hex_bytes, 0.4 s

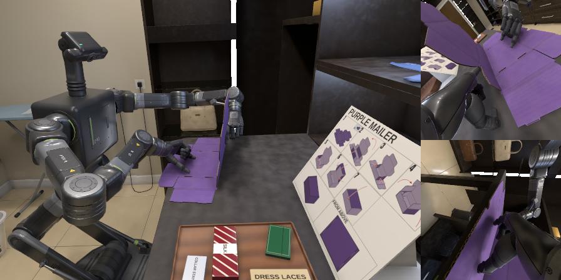R -97 475 902, 78 62 -10, 13 0 99, 70, tips 12 -11 122, 12 104 124, 6 43 75, -10 40 66, -21 39 60. L 74 468 1094, -2 99 -12, 12 12 98, 61, tips 16 -17 106, 28 -144 96, 6 -44 74, -10 -40 66, -22 -39 59. Base. Camera 484, -2 39 92, 100 4 0

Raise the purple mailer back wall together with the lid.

8007FB8028008008006E08008008008008008008008008008008008008008008009C47E182075480D8BC59B8008008007DF81882D800800800800800800800800800800800800
